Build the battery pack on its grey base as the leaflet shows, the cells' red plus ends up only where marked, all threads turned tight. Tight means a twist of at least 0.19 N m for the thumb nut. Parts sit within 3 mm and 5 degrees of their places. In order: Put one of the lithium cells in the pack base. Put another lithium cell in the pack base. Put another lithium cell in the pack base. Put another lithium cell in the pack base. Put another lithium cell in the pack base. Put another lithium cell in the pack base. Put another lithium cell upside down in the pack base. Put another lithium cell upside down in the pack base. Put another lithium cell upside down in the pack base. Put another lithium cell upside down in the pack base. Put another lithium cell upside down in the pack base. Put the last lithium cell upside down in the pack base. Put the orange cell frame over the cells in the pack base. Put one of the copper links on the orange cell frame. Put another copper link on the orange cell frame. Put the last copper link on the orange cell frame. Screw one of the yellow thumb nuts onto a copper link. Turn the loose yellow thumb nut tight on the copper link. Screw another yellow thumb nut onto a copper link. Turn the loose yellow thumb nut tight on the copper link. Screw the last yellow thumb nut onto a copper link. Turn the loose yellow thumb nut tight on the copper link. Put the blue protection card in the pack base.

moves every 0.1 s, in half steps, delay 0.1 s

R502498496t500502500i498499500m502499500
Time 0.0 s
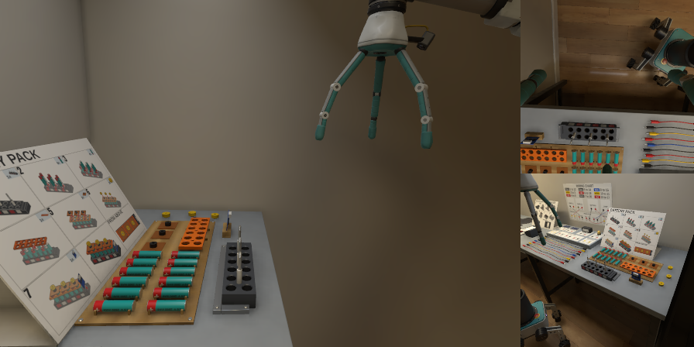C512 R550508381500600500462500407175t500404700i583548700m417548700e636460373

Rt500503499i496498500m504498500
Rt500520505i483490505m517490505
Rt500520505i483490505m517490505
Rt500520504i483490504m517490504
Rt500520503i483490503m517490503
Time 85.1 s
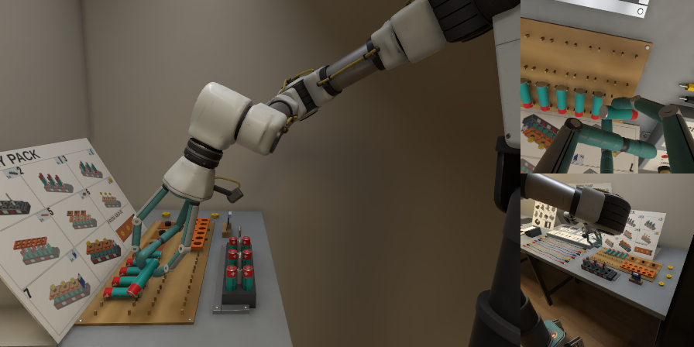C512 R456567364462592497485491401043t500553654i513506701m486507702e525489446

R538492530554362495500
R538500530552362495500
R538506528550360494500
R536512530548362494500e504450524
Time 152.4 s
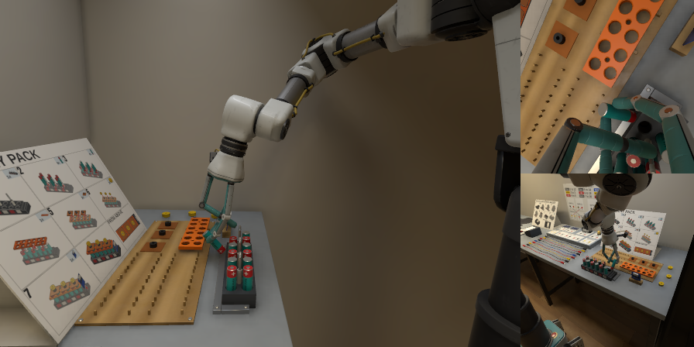C512 R471572408477597498597523508042t500553654i514506702m487505702e543457469

R505484497506500435500
R507484494505500431500
R509486494505500431500
R511492493505500429500e394498405
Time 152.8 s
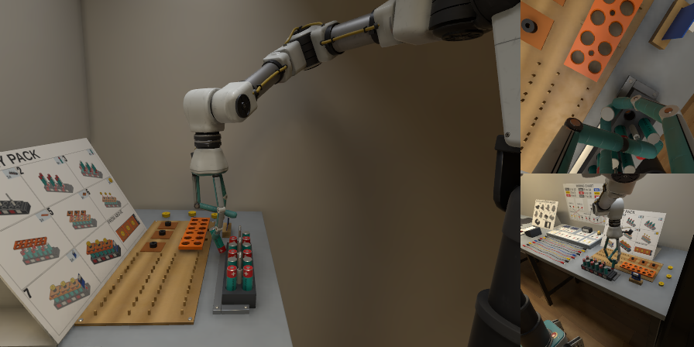C512 R474570409511599501599489508042t500553654i514506702m487505702e530453461

R511492493506500433500e401510401
R511476493504500451500
R509460496504506474500
R519458501504532501500
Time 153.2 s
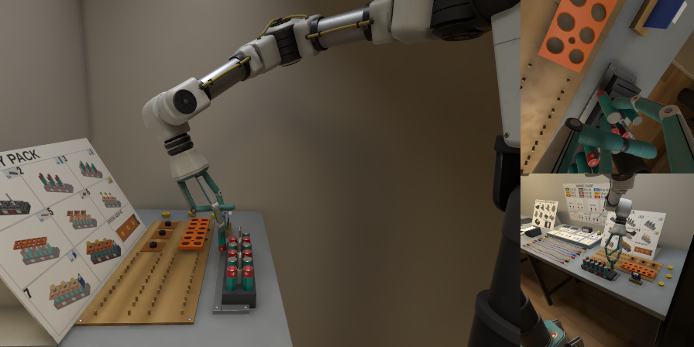C512 R477568408543590503590457507042t500553654i514506702m487505702e514453447

R531468509509562518500
R540484513511586526500e595482592
R543492514509596529500e606484593
R537494509504588524500
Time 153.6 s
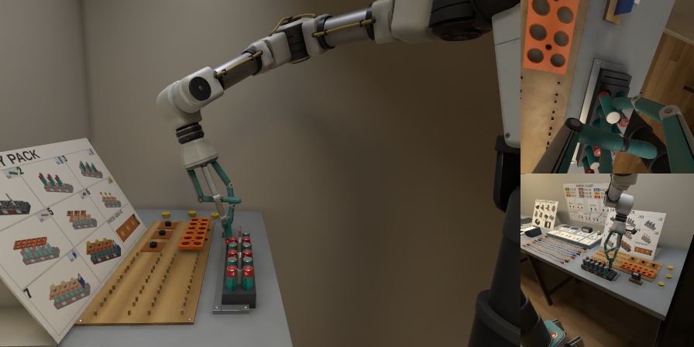C512 R481564409535594495591465477042t500553654i514506702m487505702e521450454

R532496504500572516500
R521496501499548511500
hold
hold
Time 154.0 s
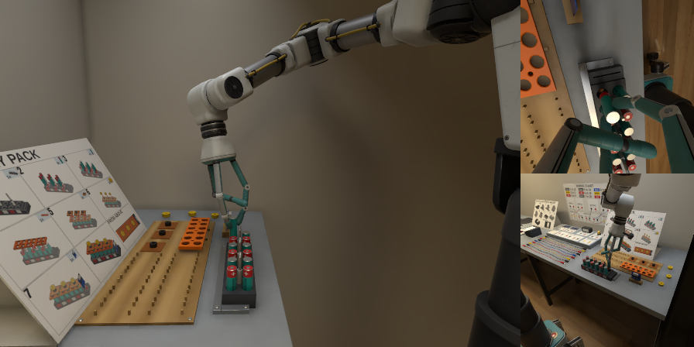C512 R484564410523596485579473445042t500553654i514506702m487505702e535449465

R503498497500504500500
hold
hold
hold
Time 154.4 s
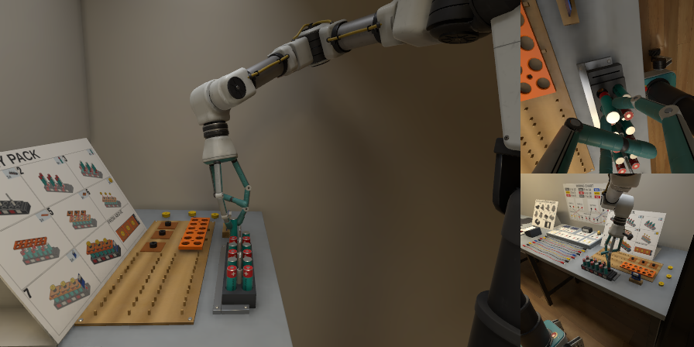C512 R485564410521596484577473442042t500553654i514506702m487505702e537450466

hold
R503500497503500505500
R505504495504500507500
R505508495504500507500
R503510495
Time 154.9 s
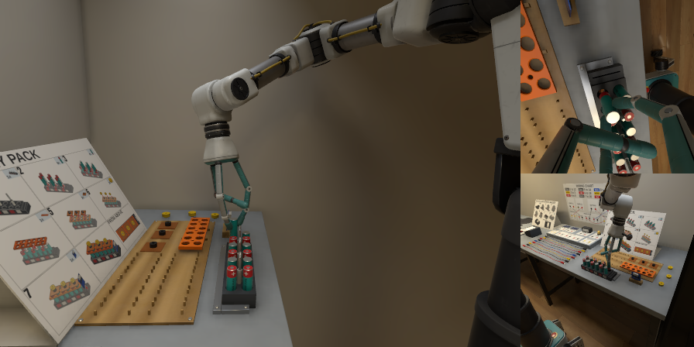C512 R485565410519597485577476441042t500553654i514506702m487505702e538450466

R501512498
R501514498
R502520500497500497500
R500526500494500491500
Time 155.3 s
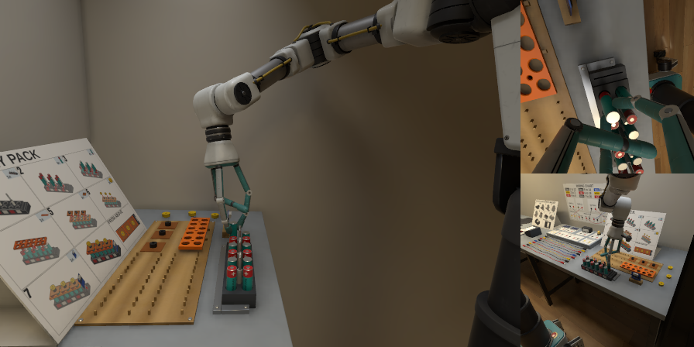C512 R485567410518597486577477441042t500553654i514506702m487505702e537451466

R497530503487500483500
R495530503484500477500
R496522501
R500512498491500490500
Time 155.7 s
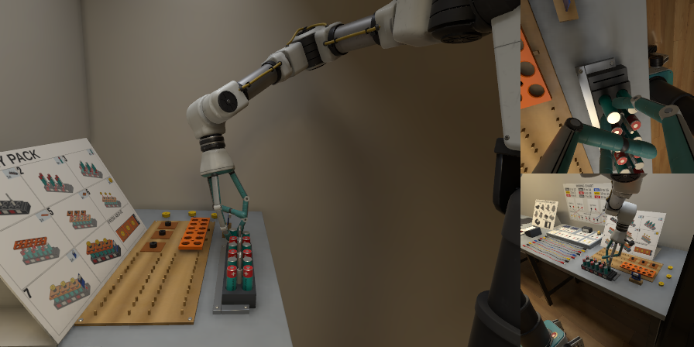C512 R484572410527594479575466443042t500553654i514506702m487505702e533453464

hold
hold
hold
hold
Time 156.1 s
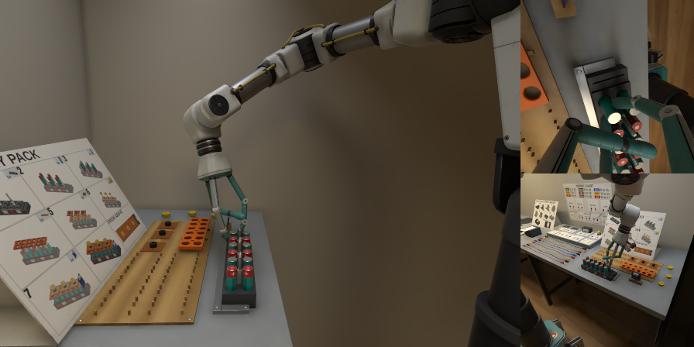C512 R485573410529593477574463444042t500553654i514506702m487505702e531454462

Ri504502500m494503500
R502496500i505503500m495503499
Ri506504500
Ri502501500m498502500
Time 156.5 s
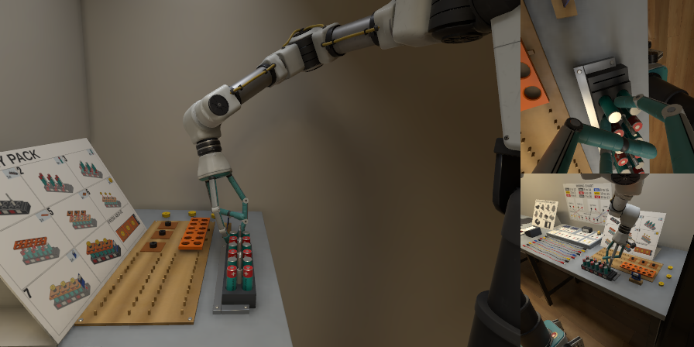C512 R484573410529593477574463444048t500553654i518508702m483507701e531454462

Ri499500499m500502500
Ri497500498m500501499
Rm501501499
Rm500501499
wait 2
R503472497e502490501
R503448497e510478508
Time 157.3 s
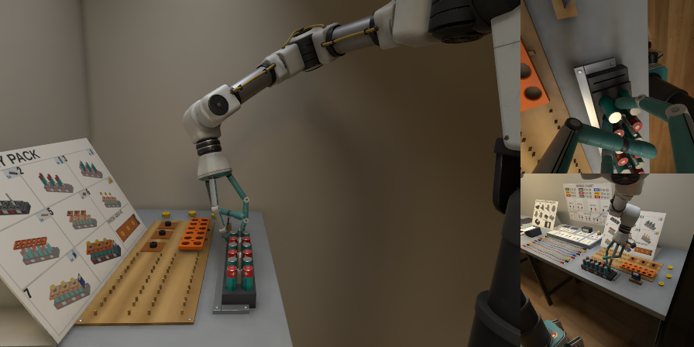C512 R484573410529593477574463444049t500553654i517510700m483510700e531454462

R503426497
R504426499
R504444499
R501466498
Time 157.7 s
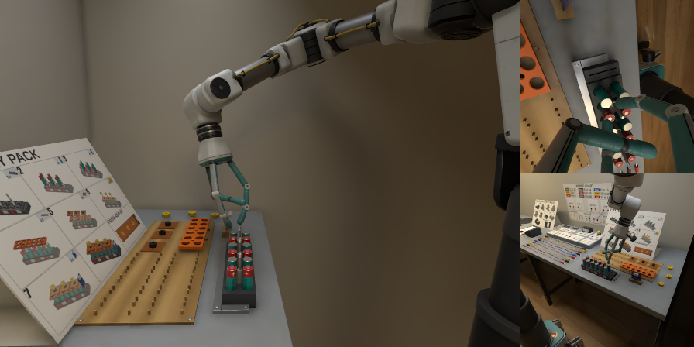C512 R484563410529593477574463444049t500553654i517510700m483510700e534450464

hold
hold
hold
hold
R499494502506512499500t500438544i497499500m503498500
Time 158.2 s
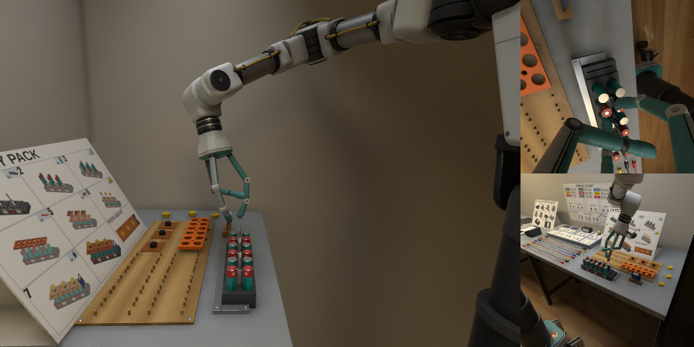C512 R484560410529593477574463444049t500553654i517510700m483510700e535449465

R492490508512526497500t500430545i502501500m499501500
R483484516517544496500t500445527i507504500m493504500
R479482522523558494500t500466505i513507499m488507499
R473482525526566496500t500475502i515508500m486508500
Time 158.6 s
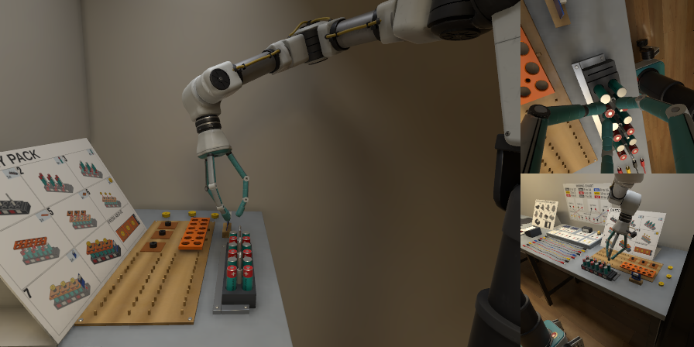C512 R483559411528593478567465435025t500487698i519511700m481511700e535448465

R471484526526570496500t500476501i515509500m485509500
R469486526526572496500t500482500i515509500m485509500
R469488526524572496500t500487500i511507500m488507500
R470494528524574498500i507504500
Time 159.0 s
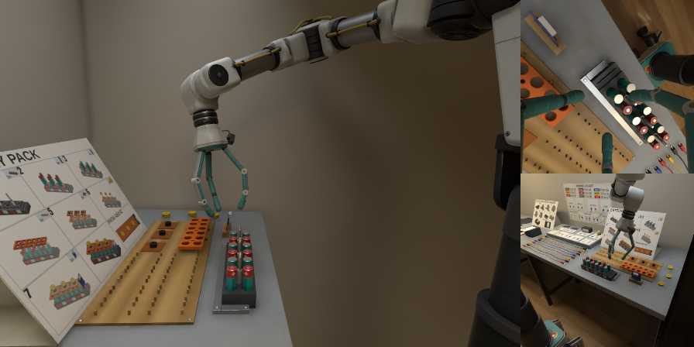C512 R478557415523595482537474411075t500456699i538522700m462522700e536448465

R470498528524574498500
R470502528522574499500
R471506526520574499500
R471510526521574501500
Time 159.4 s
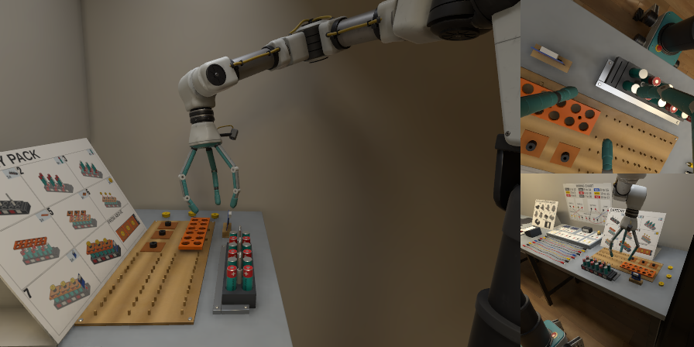C512 R473557421518597486498486401089t500449700i544526700m456526700e536447465

R471512526519574501500
R471514526519576501500
R473514525517576502500e488498495
R473516525516576504500
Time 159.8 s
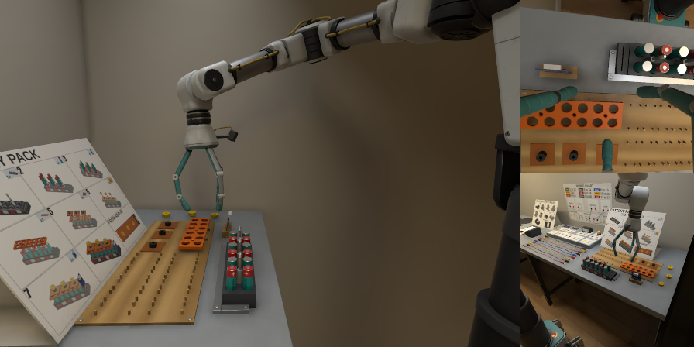C512 R467559425513599490459496409090t500449700i544526700m456526700e535448465

R473516525516576504500
R473516525514576505500
R473516525514576505500
R471516526512576507500
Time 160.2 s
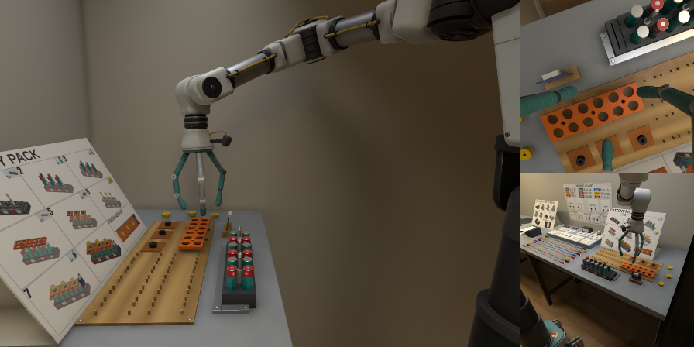C512 R462562430508599493426502433090t500449700i544526700m456526700e534448464

R471514526512576507500
R475518523510576508500e490506494
R477522522508572508500
R482534517506552507500
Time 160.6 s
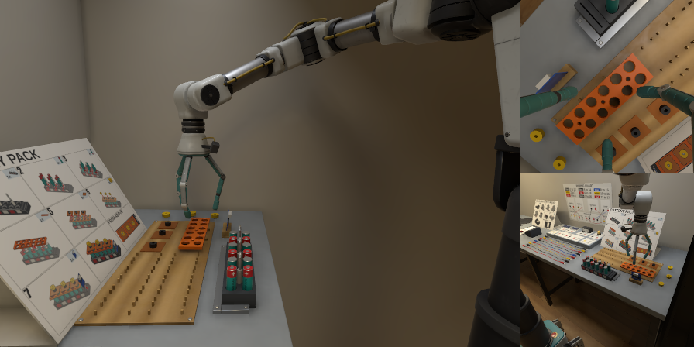C512 R457565435503600498405502469090t500449700i544526700m456526700e533450463

R488542511
R495538505
R500526500
hold
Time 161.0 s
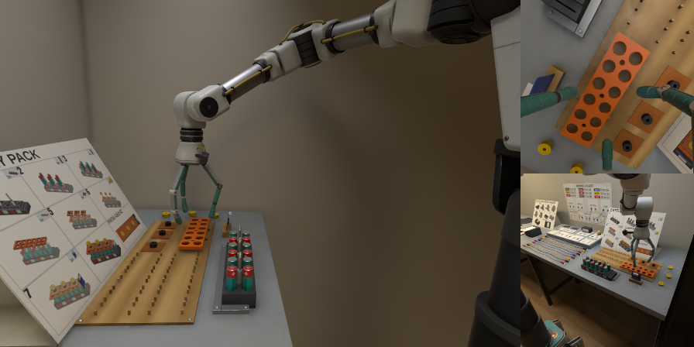C512 R454572437500600500400500491090t500449700i544526700m456526700e530452462

hold
hold
hold
R503516497502502501500
